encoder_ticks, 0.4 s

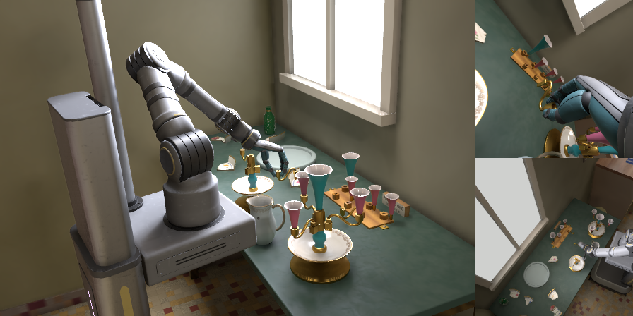R joints -97 42 -57 125 -27 30 94, 401 146 160, 4 -28 -96, 90 -41 16, 9, tips 12 30 105, 18 53 107, 3 50 108. Torso joints 565. Base. Camera -328 -958 761, 44 81 -38, 86 -50 -7
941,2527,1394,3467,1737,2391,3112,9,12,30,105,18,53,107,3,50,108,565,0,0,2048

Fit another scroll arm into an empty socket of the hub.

750,2380,1403,3496,1649,2535,3184,0,13,38,102,17,48,105,3,46,106,565,0,0,2048
